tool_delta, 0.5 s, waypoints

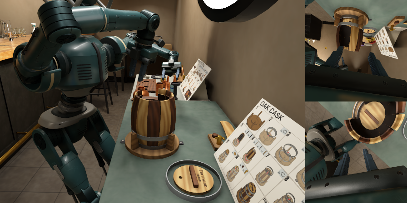R -57 207 806, -21 97 16, 77 26 -58, 36. L 107 301 1150, -14 41 -90, 98 -9 -19, 66. Base. Camera 531, 1 36 93, 100 -4 0

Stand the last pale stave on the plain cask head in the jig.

R556532499524526536510 L528582545496528501500 B500500500
